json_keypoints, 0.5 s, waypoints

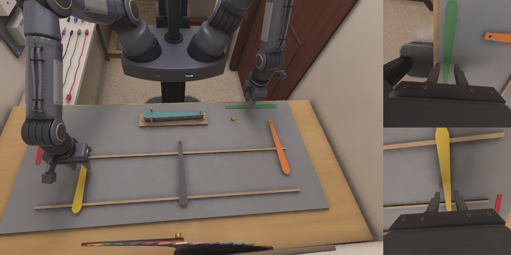R 578 -327 874, 0 0 -100, 0 -100 0, 35. L 326 300 868, 0 0 -100, 100 0 0, 35. Base. Camera 857 -36 1552, -52 10 -85, 8 99 7
{"right": {"points": [578.1, -327.4, 994.1, 577.9, -299.4, 874.2, 578.0, -354.7, 874.0]}, "left": {"points": [325.7, 299.8, 988.4, 353.5, 299.9, 868.5, 298.3, 300.1, 868.4]}, "base": [0.0, 0.0, 0.000]}

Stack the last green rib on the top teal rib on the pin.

{"right": {"points": [578.2, -327.6, 993.9, 578.0, -299.6, 874.0, 578.1, -354.8, 873.8]}, "left": {"points": [325.7, 300.2, 963.6, 353.5, 300.2, 843.6, 298.3, 300.4, 843.5]}, "base": [0.0, 0.2, 0.000]}
